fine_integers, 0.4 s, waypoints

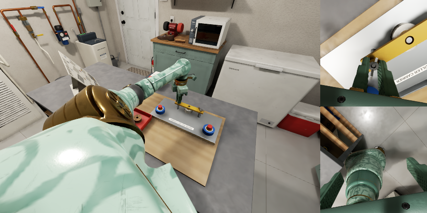R 374 -172 164, 0 0 -100, 0 -100 0, 110. L 444 557 84, 0 -1 -100, -24 -97 1, 16. Base. Head 64 42. Camera 84 74 576, 33 66 -67, 90 -44 0
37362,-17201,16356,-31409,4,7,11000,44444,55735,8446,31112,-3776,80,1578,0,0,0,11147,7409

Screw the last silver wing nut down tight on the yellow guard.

37406,-17155,16338,-31413,4,10,11000,44490,55745,8214,27912,-14308,123,10,3,-1,-1,11143,7409
